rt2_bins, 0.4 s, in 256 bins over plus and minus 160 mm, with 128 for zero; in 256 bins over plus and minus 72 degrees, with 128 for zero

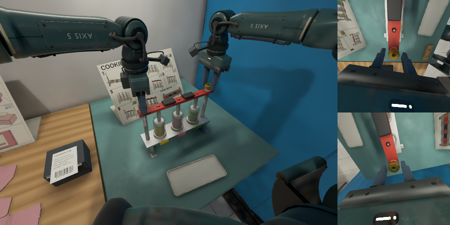R 517 -337 233, 0 0 -100, 99 13 0, 39. L 472 -61 232, 0 0 -100, -100 5 0, 44. Base. Head -19 41. Camera 109 -28 512, 71 -24 -66, -33 -95 0

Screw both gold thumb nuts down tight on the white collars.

0 128 128 128 128 128 218 164 128 128 128 128 128 128 152 128 128 128 128 128
